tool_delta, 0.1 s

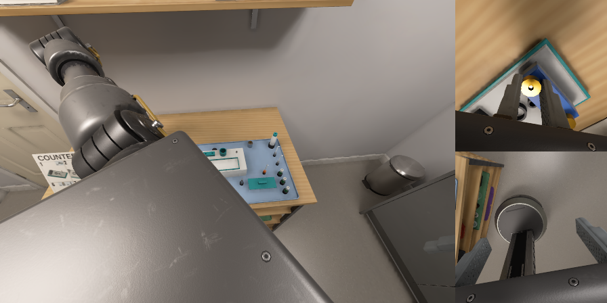R 409 341 -12, 0 100 0, 62 0 -78, 110. L -463 668 570, 0 100 0, 69 0 -72, 23. Base. Head 52 54. Camera 733, 0 81 59, 100 0 0

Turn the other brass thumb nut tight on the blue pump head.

R500500500 L499501500500499563491 B500500500 E499500
